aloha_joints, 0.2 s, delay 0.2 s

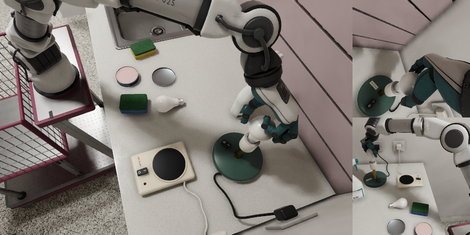R joints 62 34 27 69 -42 50 27, 752 -672 222, -18 -11 -98, 57 -82 -1, 65, tips 15 7 125, 24 87 126, 6 86 125, -10 40 66. Camera 471 -778 657, 22 42 -88, 91 -41 3
[1.077, 0.602, 0.465, 1.204, -0.739, 0.877, 0.466, 0.68, 0.015, 0.007, 0.125, 0.024, 0.087, 0.126, 0.006, 0.086, 0.125, -0.010, 0.040, 0.066]

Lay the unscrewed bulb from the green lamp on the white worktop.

[0.794, 0.774, 0.179, 0.844, -0.801, 1.393, 1.048, 0.68, 0.015, 0.006, 0.125, 0.024, 0.088, 0.126, 0.006, 0.087, 0.125, -0.010, 0.040, 0.066]
